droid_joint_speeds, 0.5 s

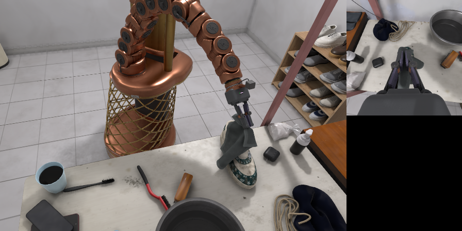R joints -79 11 2 21 106 -8 83, 323 704 228, 51 66 -55, 79 -61 0, 6. Torso joints 458. Camera 958 691 838, -63 -28 -72, -47 88 7

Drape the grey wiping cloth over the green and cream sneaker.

[-0.19, 0.11, 0.02, -0.09, 0.10, -0.05, -0.04, 0.96, 0.000]
